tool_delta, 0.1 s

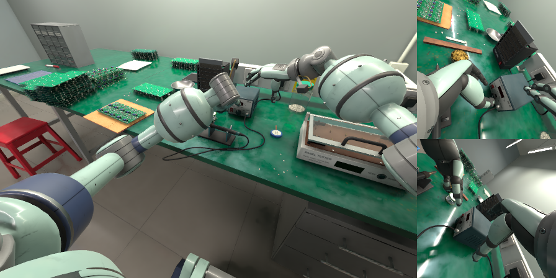R 193 259 606, -10 87 47, -78 -36 50, 96, tips 15 -12 123, 21 106 124, 4 106 125, -13 107 122. L 85 292 570, 64 53 55, 76 -35 -55, 23, tips 15 -21 124, 15 -74 126, 6 -43 74, -10 -40 66. Camera 375, 0 63 78, 100 1 0

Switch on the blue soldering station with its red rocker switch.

R499497504501499498500 L500499503500500500499t500500500i500500500m500500500r500500500
